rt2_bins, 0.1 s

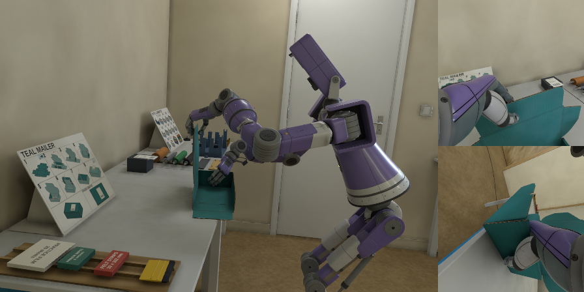R 591 -119 803, 64 3 -77, -11 99 -5, 5, tips 15 37 124, 21 56 126, 4 56 125, -13 57 122. L 655 44 1073, 21 -40 -89, -98 -13 -17, 13, tips 15 -31 125, 21 -58 126, 4 -61 125, -13 -62 122. Base. Camera 348 1611 1314, 13 -97 -19, -99 -14 6

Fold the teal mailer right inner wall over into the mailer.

0 128 128 128 128 128 128 255 128 128 128 128 128 128 128 128 128 128 128 128 122 127 128 130 115 128 246 128 127 128 128 130 128 128 129 128 128 129 128 128 128 128
